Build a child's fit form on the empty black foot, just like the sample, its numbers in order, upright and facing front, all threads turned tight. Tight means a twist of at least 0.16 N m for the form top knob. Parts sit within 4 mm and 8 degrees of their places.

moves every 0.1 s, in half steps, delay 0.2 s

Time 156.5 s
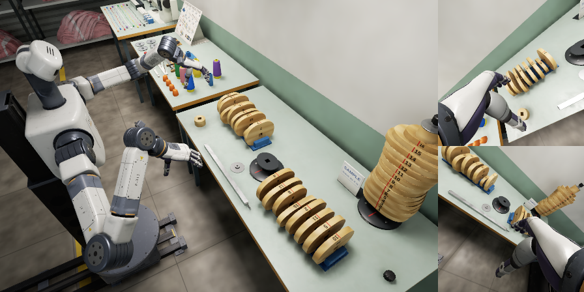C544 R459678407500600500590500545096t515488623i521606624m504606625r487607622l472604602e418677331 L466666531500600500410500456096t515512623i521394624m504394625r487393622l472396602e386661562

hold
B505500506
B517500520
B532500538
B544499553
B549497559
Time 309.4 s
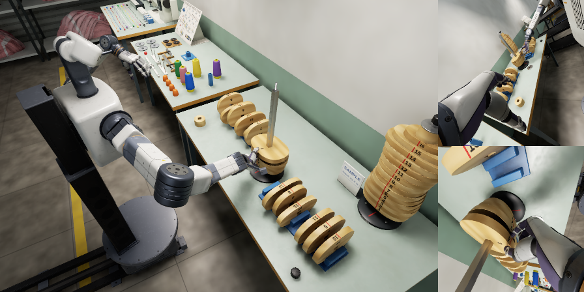C544 R530711455545502589497600499011t516536624i514579625m506545563r490543556l478542551e463642360 L388670563530594483418534546096t515512623i521394624m504394625r487393622l472396602e291683577

R485496479486494498500t500491500i501494500m500499505r500499502l500499501
R499492464476492497500i500491500m500500506r500498506l501498505
R512488452469490498500t500493500m500500506r500499504l500498504
R527486441465490496500i500496500m500500506r500498506l501499506
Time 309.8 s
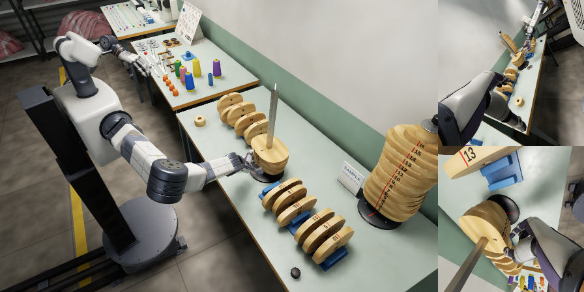C544 R527710450542511590499599489014t516529624i515572625m506544567r490542558l478541552e461635360 L388670563530594483418534546096t515512623i521394624m504394625r487393622l472396602e291683577

R537486434467488494500m500500502r500499505l501499504
R542486431467488494500m500500502l501499504
R549486431467488494500t500499500m500500502r500500502
R551488430465488496500l500500501
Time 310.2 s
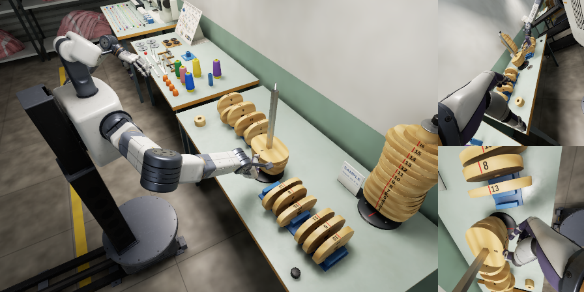C544 R534708436535532588505593464015t515526624i515569625m506544572r490540565l479539559e458628361 L387670563530594483418534546096t515512623i521394624m504394625r487393622l472396602e291683577

R552486431465488496500m500500502e512492513
R553486430465486496500e515494514
R553488430467486494500
R553490430467486494500
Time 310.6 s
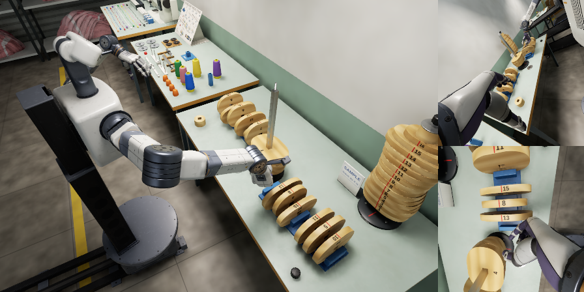C544 R545706421527553580512581442016t515525624i515569625m506543574r490540566l479539560e460626363 L387670563530594483418534546096t515512623i521394624m504394625r487393622l472396602e291683577

R556492431468484496500
R557492432468484496500
R556494431465486496500e527520517
R556494431465486496500e531518522
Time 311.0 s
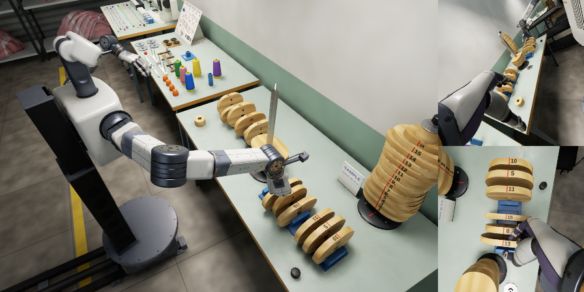C544 R556704405520571568523564426016t515525624i515569625m506543574r490540566l479539560e465630365 L387670563530594483418534546096t515512623i521394624m504394625r487393622l472396602e291683577

R557496432468484496500e533518526
R559498431468484496500
R559502431465486496500
R557504435465486496500
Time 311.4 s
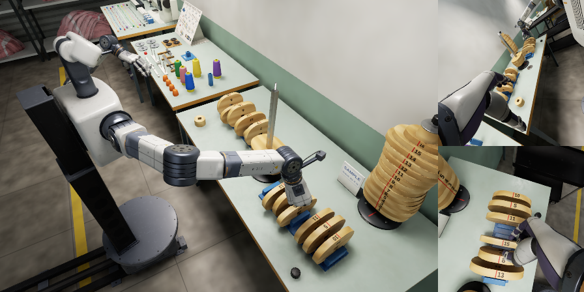C544 R568704389515585550533543416016t515525624i515569625m506543574r490540566l479539560e472634371 L387670563530594483418534546096t515512623i521394624m504394625r487393622l472396602e291683577

R556504441467486494500
R552506446467486494500
R545512456467486494500
R536516467469488495500
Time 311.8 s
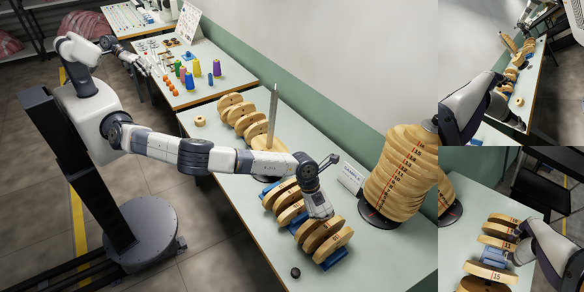C544 R580706374513595529543520412016t515525624i515569625m506543574r490540566l479539560e481636381 L387670563530594483418534546096t515512623i521394624m504394625r487393622l472396602e291683577

R523516481475490496500
R511512492480492497500
R503508498488496497500
hold
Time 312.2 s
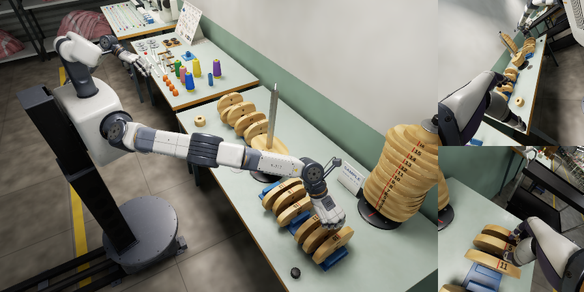C544 R585709369514598511551502414016t515525624i515569625m506543574r490540566l479539560e485638388 L388670563530594483418534546096t515512623i521394624m504394625r487393622l472396602e291683577

hold
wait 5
R500508500
R500518503498498501500
R500528503
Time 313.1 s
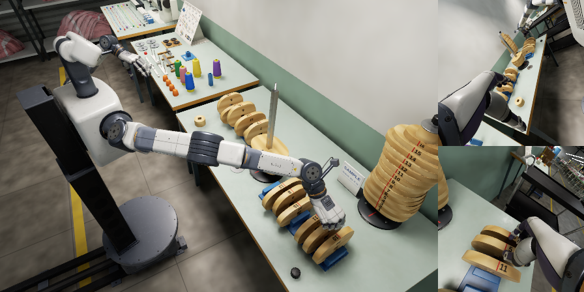C544 R585709369515598509551500414016t515525624i515569625m506543574r490540566l479539560e485638388 L387670563530594483418534546096t515512623i521394624m504394625r487393622l472396602e291683577

R501532502
R500528500
R500520500
R500510500
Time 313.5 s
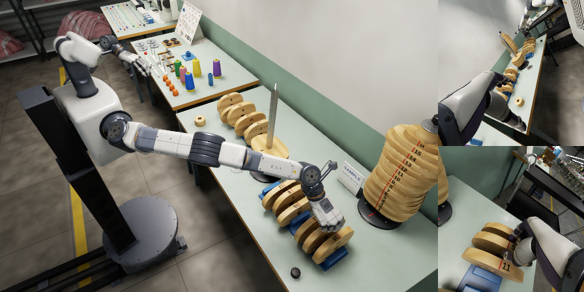C544 R585715369514599508552500415016t515525624i515569625m506543574r490540566l479539560e486641389 L388670563530594483418534546096t515512623i521394624m504394625r487393622l472396602e291683577

hold
hold
Rt500504500i500496500
hold
Rt500504500i500495500
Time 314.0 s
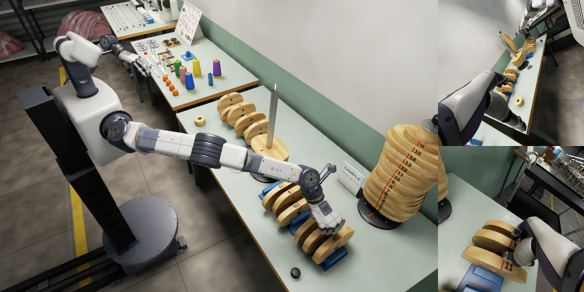C544 R585717369515599508552500415016t515525624i515569625m506543574r490540566l479539560e487642390 L387670563530594483418534546096t515512623i521394624m504394625r487393622l472396602e291683577

Rt499503500i500495500
Rt499503500i500495500
Rt500503499i500496499
Rt501511497i502489496m500500497r500500498l500501498
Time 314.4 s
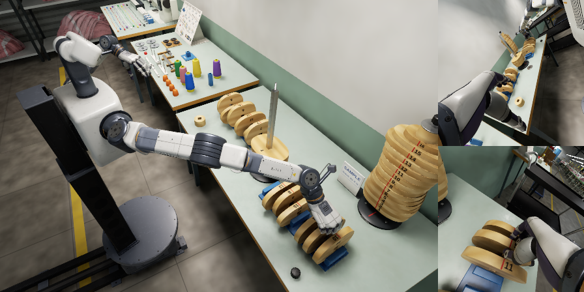C544 R585717369515599508552500415010t515529624i515564626m506544574r490540566l479539560e487642390 L387670563530594483418534546096t515512623i521394624m504394625r487393622l472396602e291683577

Rt502519494i503482493r500500497l501500497
Rt502520493i503481493m500500497r500500497l501500497
Rt502521493i503481493m500500497r500500497l501501497
Rm500500497r500500497l501500498
Rm500500497r500500497l500500498
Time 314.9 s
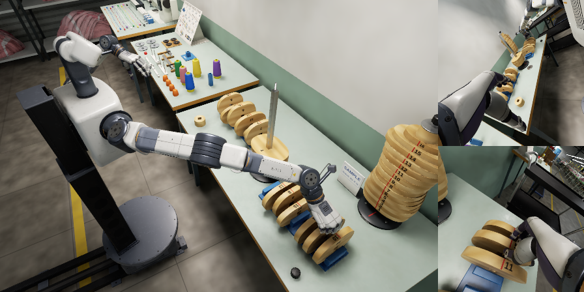C544 R585717369514599508552500415007t515531624i515562625m507544571r490540563l479539557e487642390 L388670563530594483418534546096t515512623i521394624m504394625r487393622l472396602e291683577

R500498500m500500497r500500497l500500498
R500486500
R500472500m500500497r500501498l500501498
R500456500
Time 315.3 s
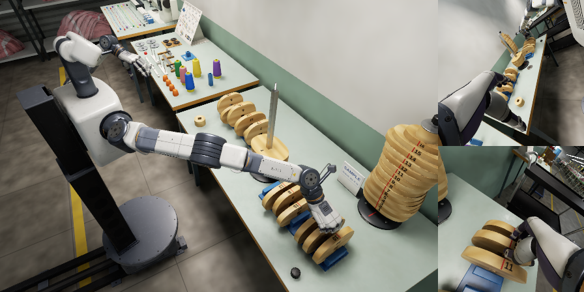C544 R585717369514599508552500415007t515531624i515562625m507544567r490540559l479540554e486641389 L388670563530594483418534546096t515512623i521394624m504394625r487393622l472396602e291683577

R498442501m500500497r500501498l500501498
R497428502499500498500e490462493
R497420507495500496500
R497406517491500491500t503520493m500501499r499502499l500501500
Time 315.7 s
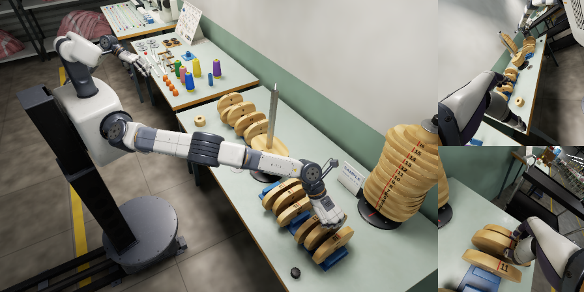C544 R585707369515599508552500415007t515531624i515562625m507544564r490541557l478541551e484635387 L388670563530594483418534546096t515512623i521394624m504394625r487393622l472396602e291683577

R491400526486502488500
R487398536479502481500
R482404547474500477500e469414522
R479418554473498475500e470418534
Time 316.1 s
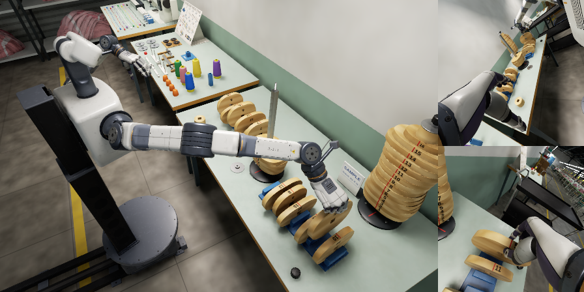C544 R584687373522597500551488415008t516531624i515562625m507545563r490543556l478542551e479622387 L388670563530594483418534546096t515512623i521394624m504394625r487393622l472396602e291683577

R477430558473496475500e475428540
R476440559474494474500e474442533
R474446560475492476500e477462512
R473452561475488476500e480482492
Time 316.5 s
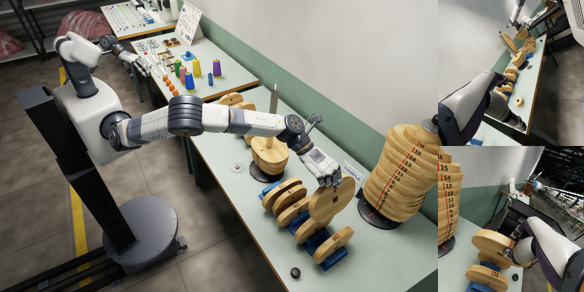C544 R581670384540590481548462421008t516531624i515562625m507545563r490543556l478542551e472606394 L388670563529594483418534546096t515512623i521394624m504394625r487393622l472396602e291683577

R471452563475484476500e482492478
R469454564478482476500e482494478
R469456564480480475500e485496479
R466456563480476475500e484498477
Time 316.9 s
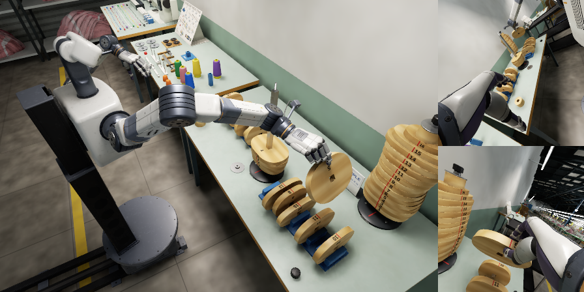C544 R575659396558576471546440434008t516531624i515562625m507545563r490543556l478542551e468603391 L388670563530594483418534546096t515512623i521394624m504394625r487393622l472396602e291683577

R465456562482474478500e482494481
R464458560483474480500e481500474
R461456559485472479500e480502472
R460456558487470478500e478494479
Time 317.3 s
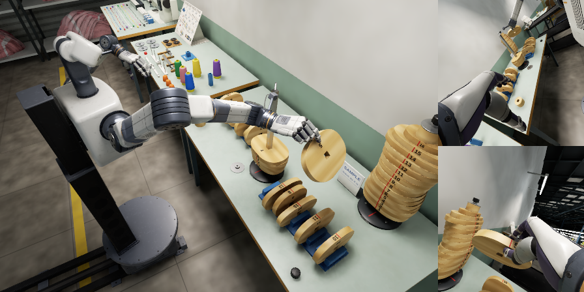C544 R568649410575561473544424452008t516531624i515562625m507545563r490543556l478542551e464602386 L388670563530594483418534546096t515512623i521394624m504394625r487393622l472396602e291683577

R462456557488470479500e474490484
R462456557489468481500e478506469
R461456555489468481500e479514461
R460454551493468480500e476504470
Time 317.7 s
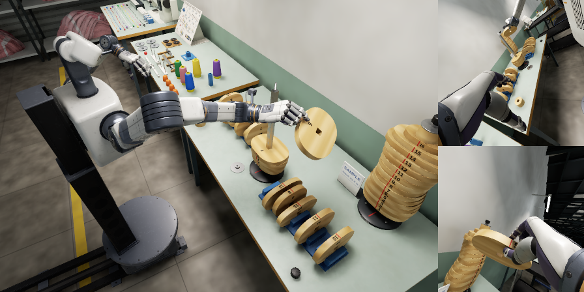C544 R561639424588546486540414470008t516531624i515562625m507545563r490543556l478542551e459601381 L388670563530594483418534546096t515512623i521394624m504394625r487393622l472396602e291683577

R460456551493468480500t500519493i503480492e475498479
R458456552493466480500e473498480
R458456552494466482500e476500480
R459458549496466481500e480504480
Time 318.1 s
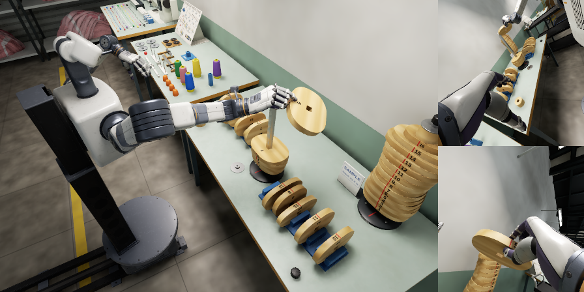C544 R552629436594533505533407484008t516531624i515562625m507545563r490543556l478542551e454602376 L388670563530594483418534546096t515512623i521394624m504394625r487393622l472396602e291683577

R459460546498466480500e485510479
R461466545498466480500e490516480
R463472544498468480500
R463482541500468480500e513552464
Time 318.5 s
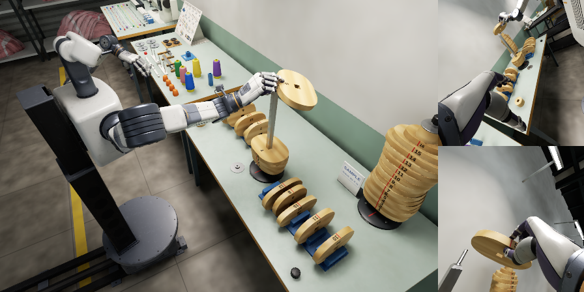C544 R543620447594520528522403494007t516531623i515562625m507545563r490543556l478542551e450603371 L388670563530594483418534546096t515512623i521394624m504394625r487393622l472396602e291683577

R465494537500468480500e522566462
R474514529499472478500e526560474
R481530521499478481500e527550486
R488534514498486487500e523536494
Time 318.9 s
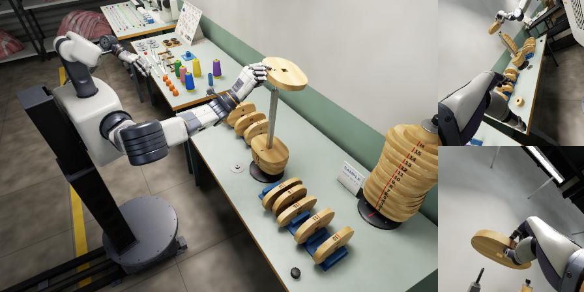C544 R535616457587507549509400499007t516531623i515562625m507545563r490543556l478542551e454614365 L388670563530594483418534546096t515512623i521394624m504394625r487393622l472396602e291683577

R495526506499492491500e516522498
R498514501
hold
hold
